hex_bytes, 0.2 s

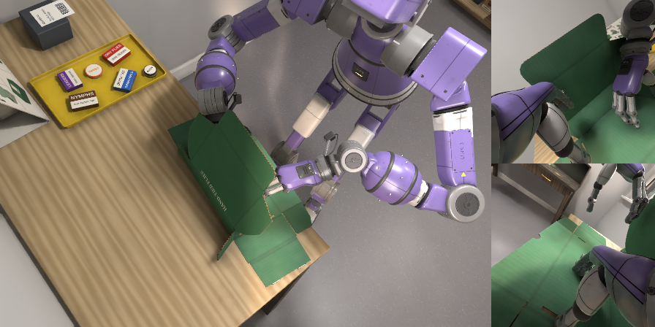R 108 1185 660, 0 100 -2, 53 -1 -85, 83, tips 15 -2 124, 21 96 125, 4 96 125, -13 97 122. L 206 1072 532, -39 91 -11, 88 41 26, 83, tips 15 2 124, 21 -96 125, 4 -96 125, -13 -96 122. Base. Camera 1201, 11 87 49, 99 -13 0

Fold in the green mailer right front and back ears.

8008008008008008001A78008008008008008008008008008008008008057FC7FF80080080021E800800800800800800800800800800800800800800800
